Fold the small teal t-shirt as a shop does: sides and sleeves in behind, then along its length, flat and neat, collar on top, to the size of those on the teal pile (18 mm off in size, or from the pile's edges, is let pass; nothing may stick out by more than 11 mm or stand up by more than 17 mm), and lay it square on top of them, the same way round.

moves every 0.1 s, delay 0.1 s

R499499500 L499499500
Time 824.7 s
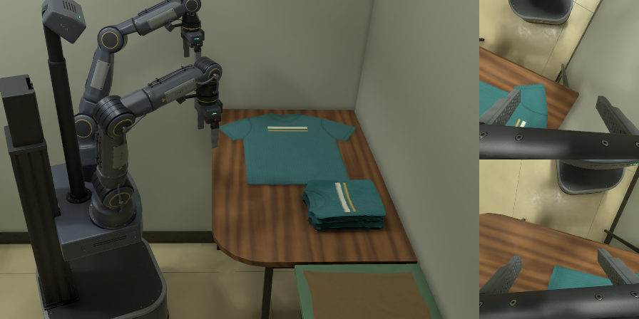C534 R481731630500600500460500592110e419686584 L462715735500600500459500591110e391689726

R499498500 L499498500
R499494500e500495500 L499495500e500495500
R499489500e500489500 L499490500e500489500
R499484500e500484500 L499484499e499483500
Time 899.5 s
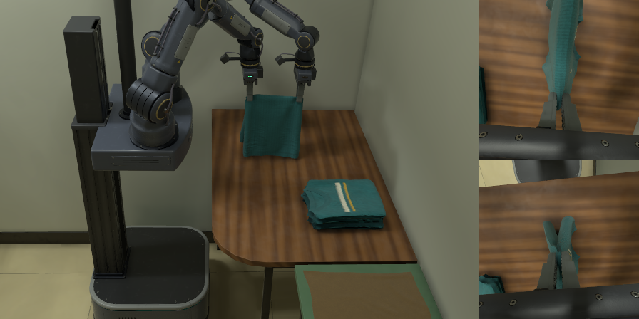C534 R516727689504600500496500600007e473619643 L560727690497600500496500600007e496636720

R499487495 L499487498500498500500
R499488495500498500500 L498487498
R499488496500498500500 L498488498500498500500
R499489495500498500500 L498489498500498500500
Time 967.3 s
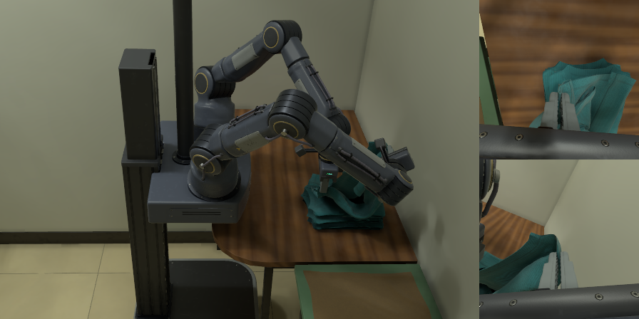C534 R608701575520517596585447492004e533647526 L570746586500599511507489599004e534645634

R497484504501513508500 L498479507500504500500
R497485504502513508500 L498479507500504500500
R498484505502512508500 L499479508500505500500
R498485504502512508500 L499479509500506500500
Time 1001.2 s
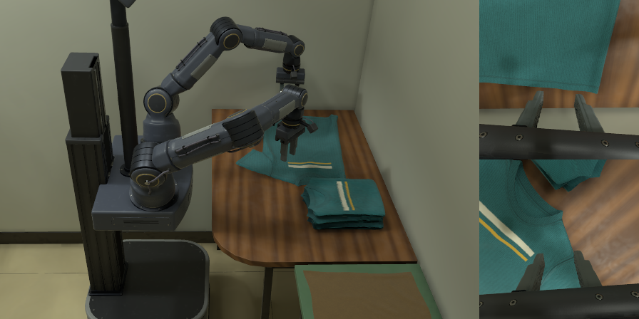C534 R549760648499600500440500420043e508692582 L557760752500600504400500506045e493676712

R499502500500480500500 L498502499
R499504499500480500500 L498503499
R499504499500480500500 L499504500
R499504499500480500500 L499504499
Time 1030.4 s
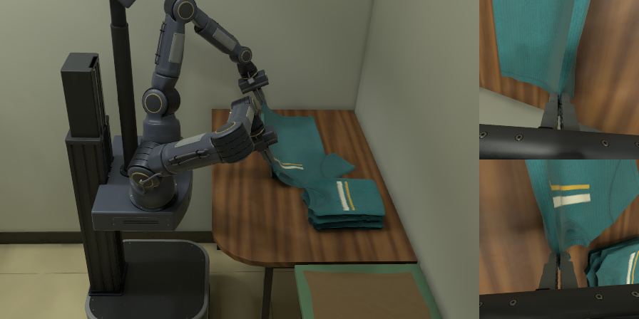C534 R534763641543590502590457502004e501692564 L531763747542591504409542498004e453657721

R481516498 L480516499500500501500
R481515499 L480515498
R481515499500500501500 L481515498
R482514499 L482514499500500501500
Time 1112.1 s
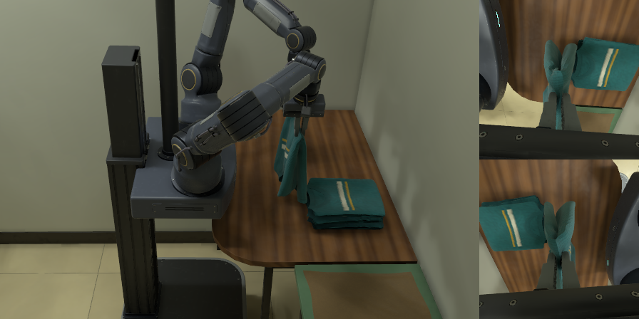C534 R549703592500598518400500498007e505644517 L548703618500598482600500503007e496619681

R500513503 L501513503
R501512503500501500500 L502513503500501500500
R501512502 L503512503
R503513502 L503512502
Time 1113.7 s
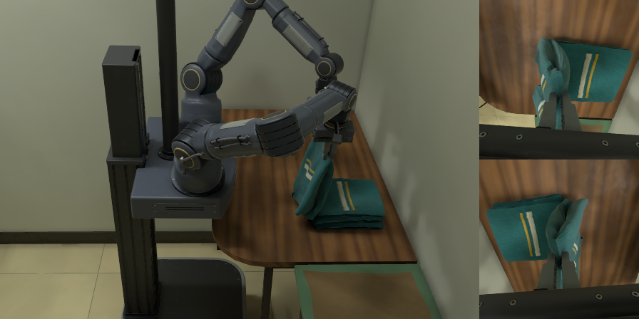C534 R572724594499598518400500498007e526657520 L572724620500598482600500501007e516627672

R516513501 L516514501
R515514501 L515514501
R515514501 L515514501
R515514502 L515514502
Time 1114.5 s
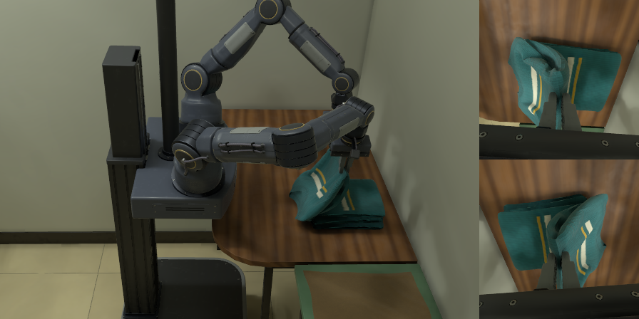C534 R586736594499598518400500498007e536667523 L586736620500598482600500501007e529636667

R513513501 L513513501
R513512502 L513512501
R512512501 L512512501
R511511501 L511512502
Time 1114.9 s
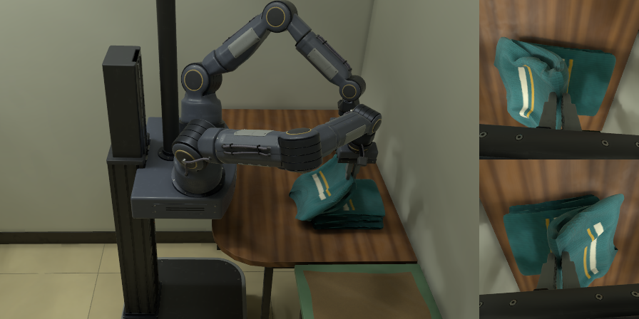C534 R592741594499598518400500498007e540671526 L592741620500598482600500501007e534641666

R507507501
L502501501
L499499500
hold
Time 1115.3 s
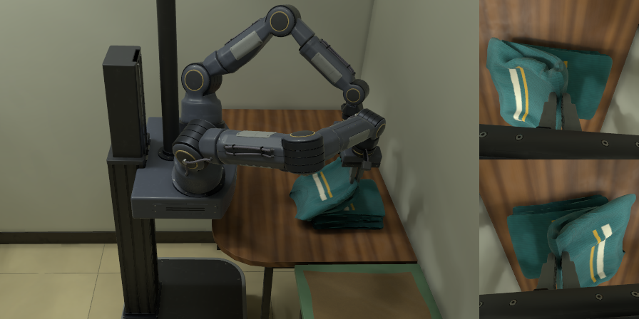C534 R595744594500598518400500498007e542674527 L594744620501598482600500501007e537644665

hold
hold
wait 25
R504503500500501500500 L504503501499500501500
R509507500500501501500 L509508502499500502500
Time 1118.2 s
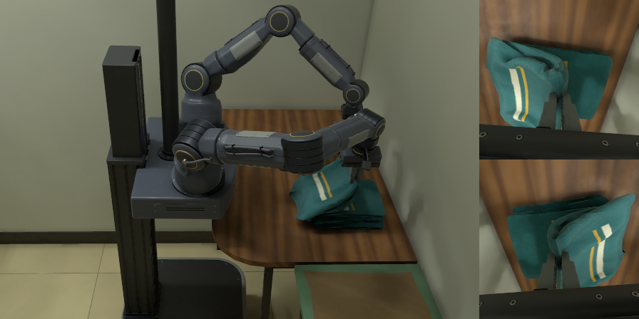C534 R595744594500598518400500498007e542673527 L594744620501598482600500501007e537645665

R512510501 L511511502
R512509501500500501500e509514507 L511510502500500501500
R511509501 L510508501
R510509501500501501500 L510508501500500501500
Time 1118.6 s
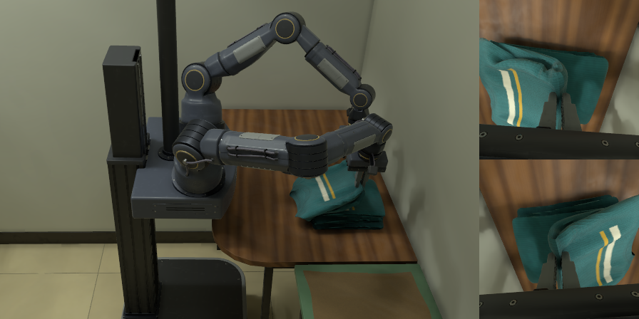C534 R600748594498598518400498499007e545677529 L599749620498598482600502501007e541650664

R510508501 L510508501
R510508501 L510509501
R510508501499500500500 L510508501499500500500
R509508501 L510508501
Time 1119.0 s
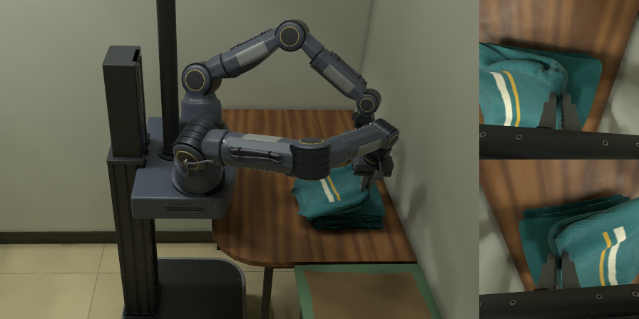C534 R604752594497598518400497500007e548681532 L604752620497598482600503501007e545655663

R509507501500500501500 L509508502500500501500
R509507500 L509507501
R509507501 L509506501
R509506501 L508506501
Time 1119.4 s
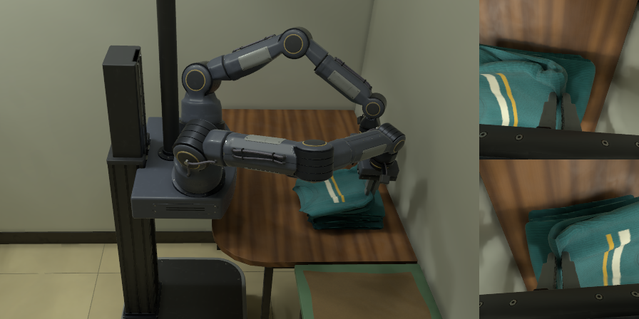C534 R609756594496598518400496499007e550685535 L608756620496598481600504501007e548661662

R508506501 L508506501
R508506500 L508507501
R508506501500500500500 L508506501500500501500
R508506501 L508506501
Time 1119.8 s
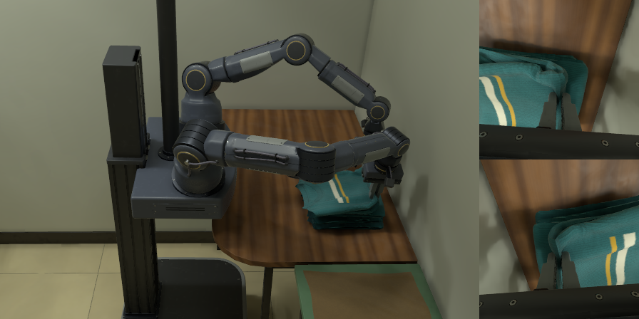C534 R613759594496598518400496499007e552687537 L612759620496598481600505501007e550666661

R507505501 L507505501
R507505500 L506505501
R507505500 L507505501
R506504501 L506505501
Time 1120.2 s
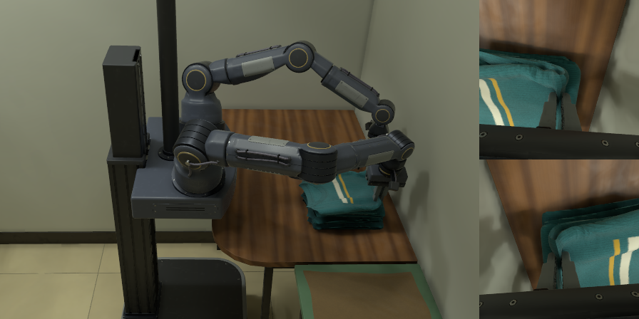C534 R616761594495598518400495499007e554690540 L616761620495598481600505501007e552671660

R503502501499500501500 L504503501
hold
hold
hold
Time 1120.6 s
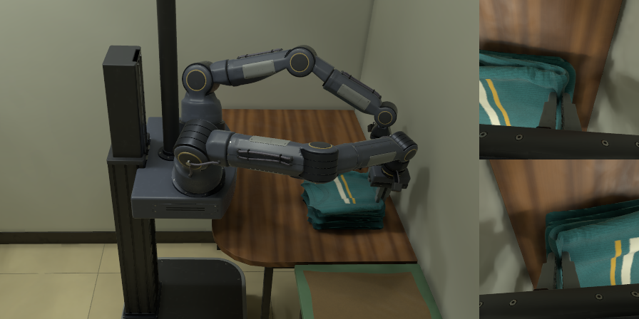C534 R617762594494598518400494499007e555691543 L617763620495598481600505501007e553675659

hold
hold
R500499500
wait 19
R499499500501500499519 L499499501500500500519
R499500501 L499499500
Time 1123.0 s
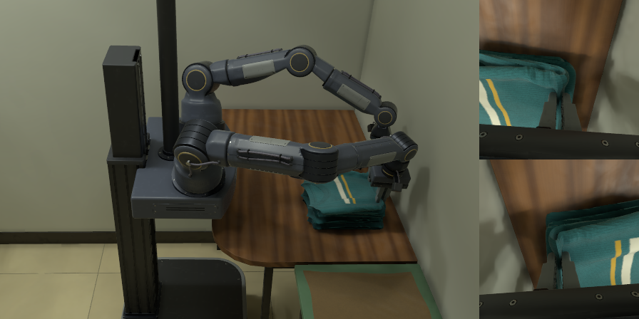C534 R618762594494598518400494499007e555691543 L617763620495598481600505501007e553675659

L499499500
hold
hold
hold
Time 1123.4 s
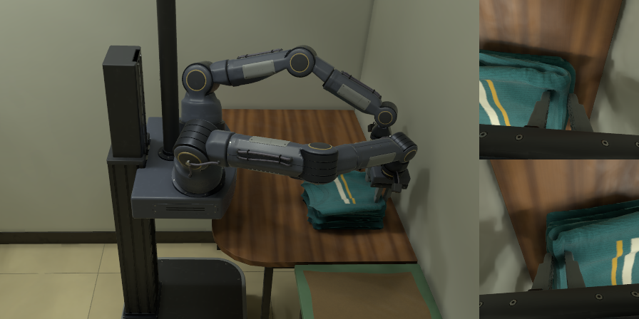C534 R618763594495598518400495499023e555692542 L617763620495598482600506501026e553675659

hold
R499498500
R501497500500500499500 L501497501500500498500
R503496501500500497500 L503496501500500497500
R504495501500500497500 L504494501500500497500
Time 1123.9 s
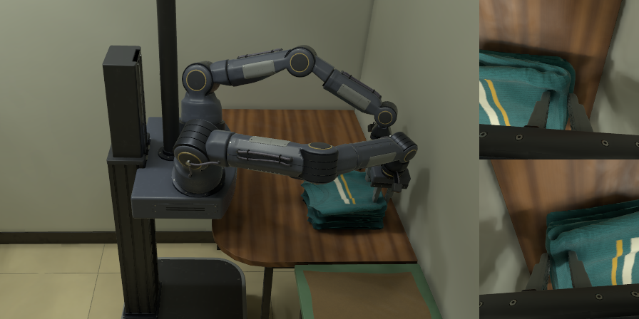C534 R618762594495598518400496499026e555691542 L618762620496598482600505501026e553674659

R503494501500500497500 L503494500500500497500
R502492501 L502492500
R500491501500500498500 L500492501500500499500
R500490501 L500490501
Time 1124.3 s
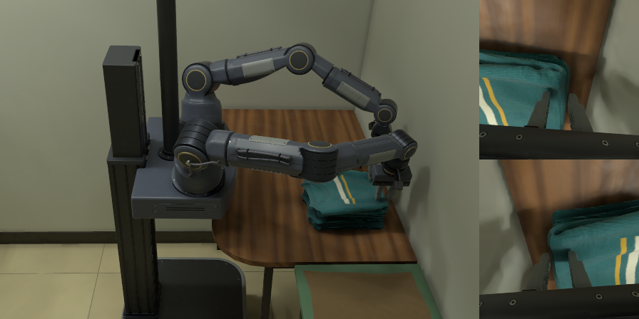C534 R620760594499598518400499499026e554690542 L619760620499598482600501501026e552673659

R499489500 L499489500
R498487500 L498487500
R498485500 L498485500
R498484501499500500500 L498484501501500500500
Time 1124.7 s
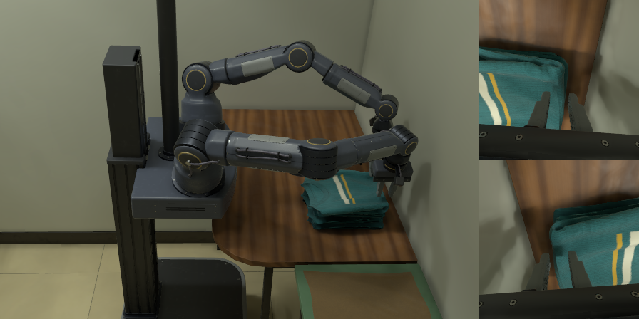C534 R620756594500598518400501499026e554687542 L620756620500598481600501501026e552670659

R498483501 L497483501
R496482500 L496482501
R493481500499500500500 L493481501501501500500
R490478499 L490478501
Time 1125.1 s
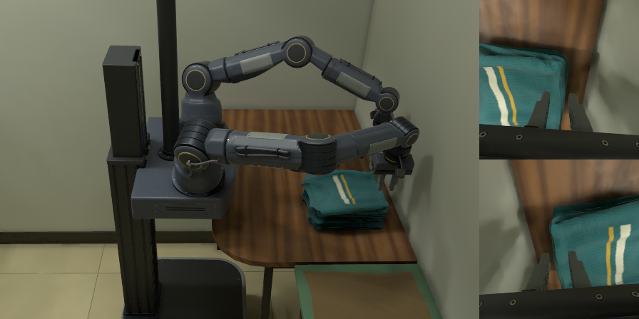C534 R619749594500598518400500499026e553684542 L619749620500598482600500502026e550667660

R487477499498500500500 L486477501502500500500e490480498
R484476497 L484476502e488477498
R482474498498500500500e493486492 L482474502502500500500e486476500
R482475497498500500500 L481475502502500500500
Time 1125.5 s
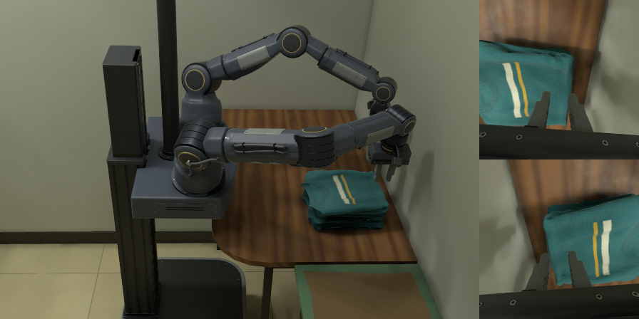C534 R615740594500599515400501499026e550677539 L614740620500599484600500501026e546657660

R481475498 L481475502502500500500
R481475497498500500500 L481476502502500500500
R481477497498500500500 L481477502
R483480498498500500500 L483479502502500500500
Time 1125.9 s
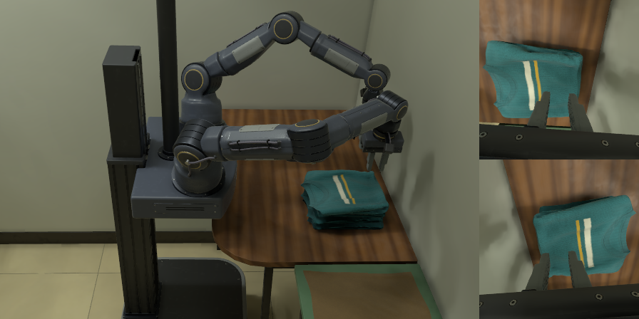C534 R607730593501599513400501499026e546670535 L607730621500599487600500501026e539647661

R485481498 L485481502
R486482499499499500500 L486483501502500501500
R487484498498500500500 L487484501
R488485499 L488485501501500500500
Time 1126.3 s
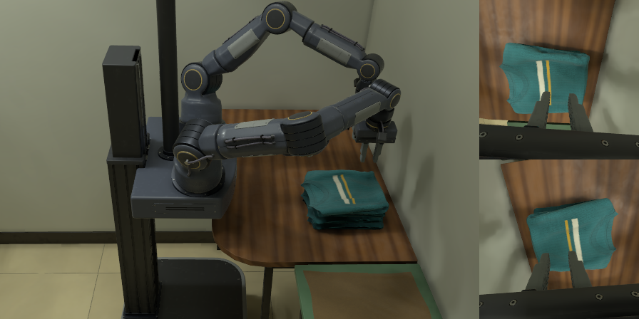C534 R601722592501599511400501499026e542664533 L601722622500599490600500501026e533641663

R489486499499500500500 L489485501501500500500
R489486499499500500500 L489487501
R489487499498500500500 L489487501501500500500
R490487499 L489488501502500500500
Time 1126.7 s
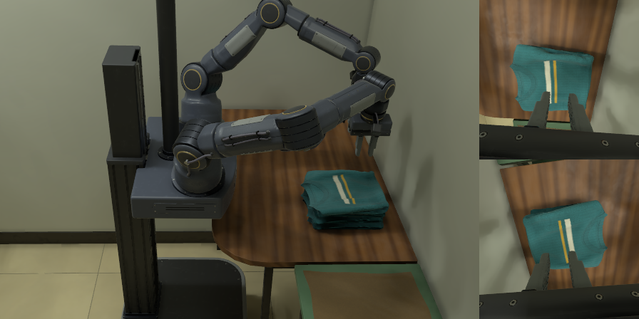C534 R597716591501600509400501499026e539660532 L596716622500600491600500501026e530637664

R490489499499500500500 L490488501
R491490498499500500500 L491490501501500500500
R491491499 L491490501501500500500
R492491500499500500500 L491491501
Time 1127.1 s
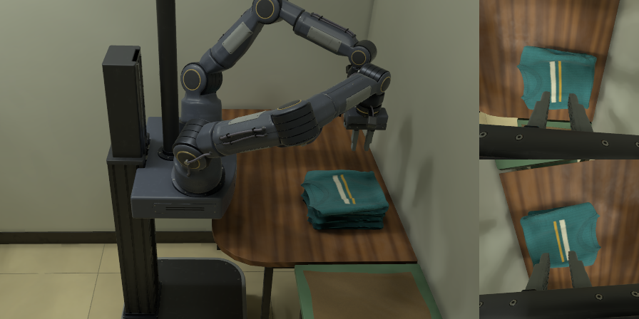C534 R593712590501600507400501499026e536656532 L593712623500600493600500501026e526634664

R492492500498500500500e499499500 L492493501501500500500
L495496501
hold
R499499500
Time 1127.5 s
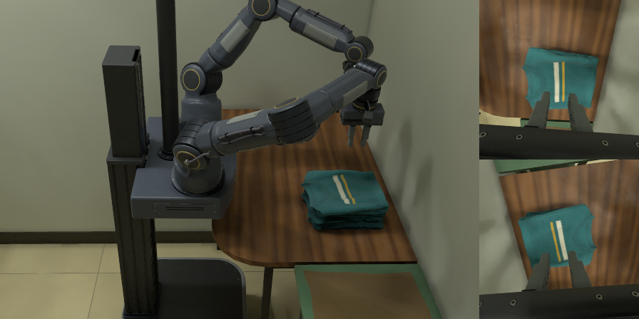C534 R590709590501600505400501499026e535655532 L590709623500600494600500501026e524632665

R499499500
hold
R499499500499499499500 L498499501
R499499499498498497500 L498499502500499500500
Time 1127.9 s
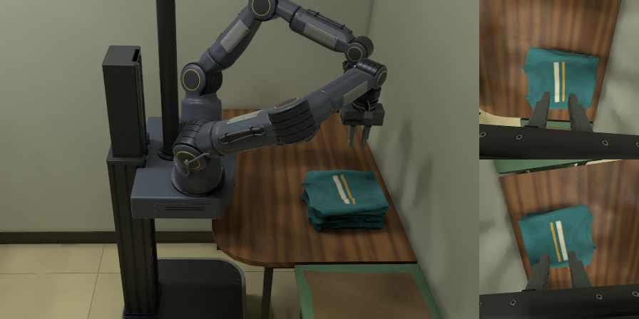C534 R590709590501600505400501499026e535655532 L590709623500600494600500501026e524632665

R499498497497495494500 L497499504500498500500
R500497495495493491500 L497499506500497500500
R500496494493491489500 L496499507500496500500
R500496493492490488500 L496500508500496500500
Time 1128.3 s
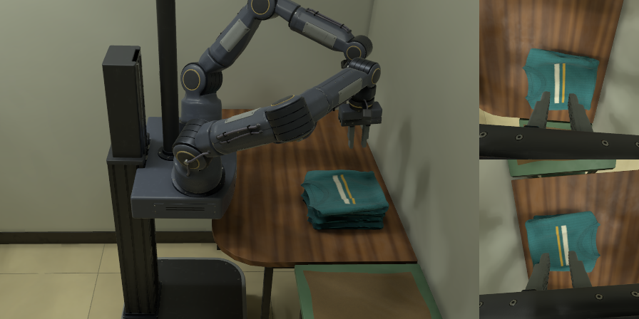C534 R591708588510600499401510491026e533653531 L589709624500600495600500505026e523632665

R500496493492490489500 L496500508500495500500
R501497493491489489500 L495500508500495500500
R501497493490488489500 L495500508500495500500
R500497493490488489500 L495500508500495500500
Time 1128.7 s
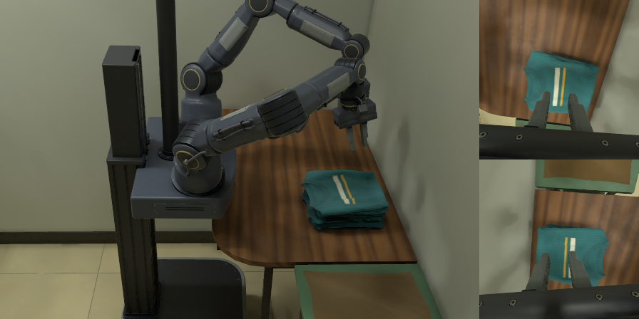C534 R591707585526596489406523474026e528648530 L588709627500600495599500512026e521630667

R500497493491488490500 L496499507501495500500
R500497493491488491500 L496500507501495501500
R500497492490488491500 L495501507500495501500
R500497493490488491500e491496496 L495501508500495500500
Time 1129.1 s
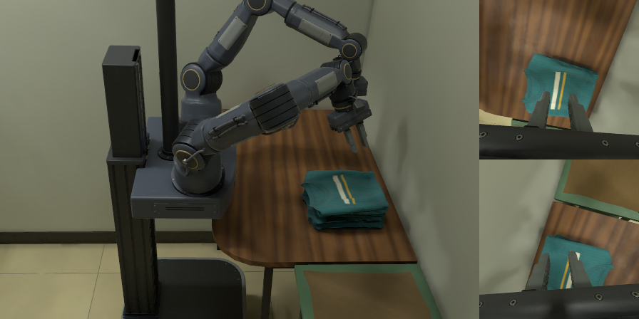C534 R592707582541589482416530454026e523645529 L587710630500600496598501519026e520629668

R500498493490487491500e491497495 L495500508500495500500
R500498493490487492500 L495500507500495500500
R500498493490487493500 L496500507500495500500
R499498493489487493500 L496501507500494500500
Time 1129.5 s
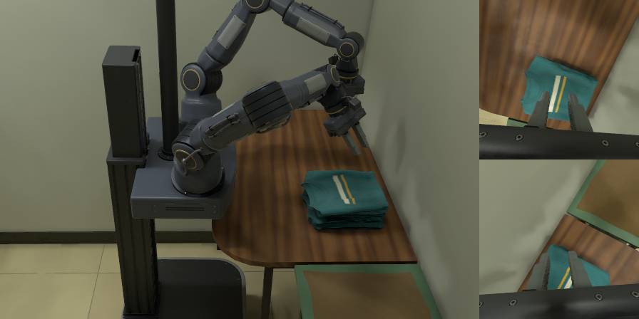C534 R592706579555581478430530436026e519643527 L585710633500600495597501526026e518628670

R499498494489487493500 L495501507500494500500
R500498494489487494500 L495501506500494500500
R500499494489486495500 L495501506500494500500
R500499494489486495500 L495501506500494501500
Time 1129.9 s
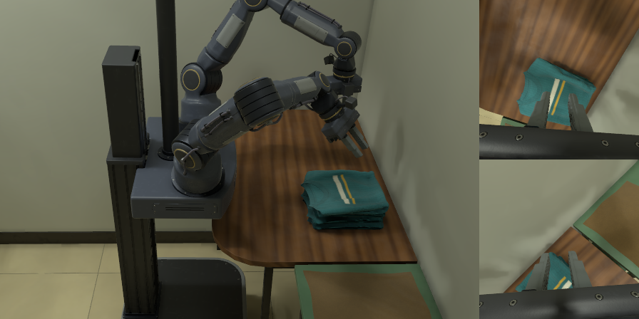C534 R592705576566572478446524419026e514640526 L584711636500600495594501534026e517627671

R499498495490486495500e489498494 L495501505501494501500
R499499495490486495500e489499493 L495501505501494500500
R499499495489486496500 L495502504500494500500
R499499496489486496500 L495502504500494500500
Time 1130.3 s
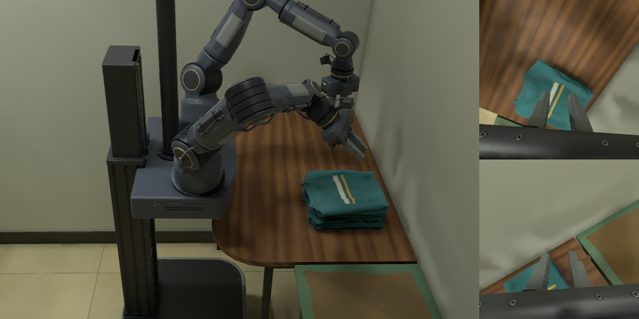C534 R592706574574565482466513407026e509639524 L582711638500600496591502542026e516627671

R499499497489486497500 L496501503500493500500
R499499497489486497500 L495501502500493500500
R499499498489486497500 L495502502500493500500
R499499499489485497500 L495502502500494500500
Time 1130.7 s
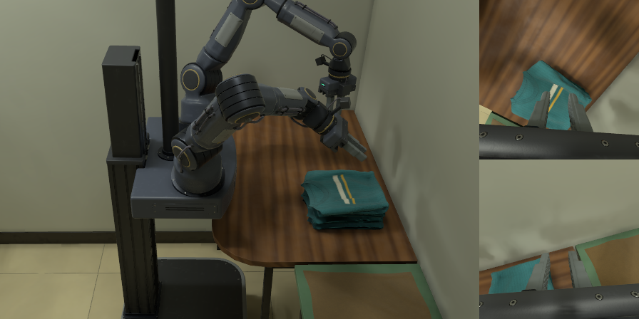C534 R592705572580559487486498401026e503637523 L581712639500600496586502551026e514626672

R499500499489485498500 L496502501500494500500
R498501499490486498500e491499496 L496503500500493500500
R498501499490486499500 L495504500500493500500
R498502499489486499500 L495504500501493500500
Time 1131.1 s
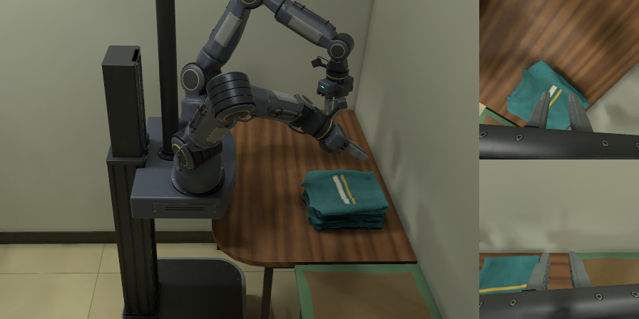C534 R592706571583556496506483402026e498635523 L580714639500600496581502559026e513625672

R498504500489486499500 L495504500501493500500
R497505500489485500500 L495504500500493501500
R497505499489485500500 L495505500500493501500
R496505499490485500500 L496505500500493500500
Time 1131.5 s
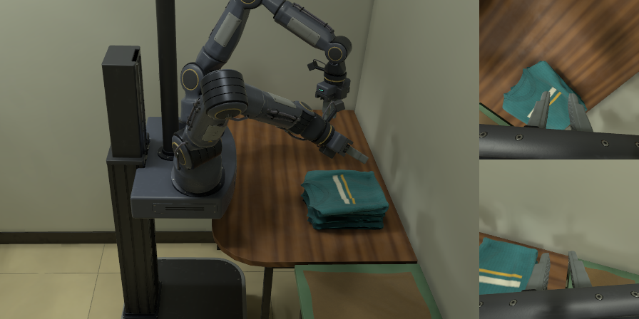C534 R591708571583556504527467409026e495634523 L578716639500600497574502567026e513625671

R496506500490485500500 L495506500500493500500
R496506500490486501522 L495506500500493500534
R496507500490486501500 L496506500500493500500
R496507500490485501500 L496506500500493500500
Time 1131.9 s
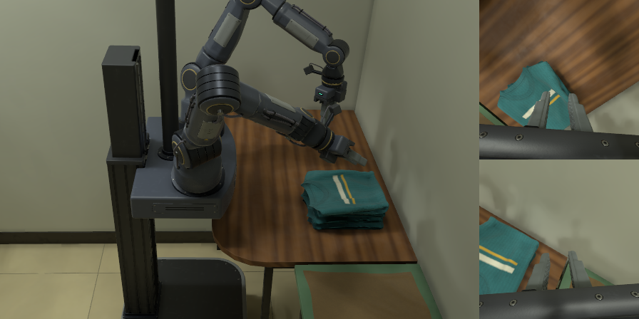C534 R590711571580558513545456423026e491632524 L576718639500600497567502574026e513625670

R495508500490485501500 L495506500500494500500
R495508500490485501500 L495506500500493500500
R495508500490485501500 L496506500500493500500
R496507500490485501500 L496506500500494500500
